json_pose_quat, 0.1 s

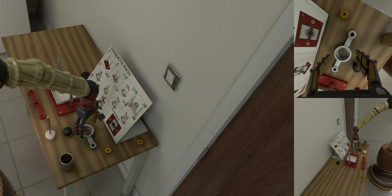R 586 7 840, 0 0 -100, -95 -30 0, 90. Base. Camera 203 -582 1944, 52 40 -75, 77 -61 20
{"arm": {"position": [0.586, 0.007, 0.840], "rotation": [0.001, -0.807, 0.590, -0.001], "gripper": 0.090}, "base": [0.000, 0.000, 0.000]}

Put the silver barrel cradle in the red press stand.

{"arm": {"position": [0.586, 0.008, 0.820], "rotation": [0.002, -0.807, 0.590, -0.001]}}
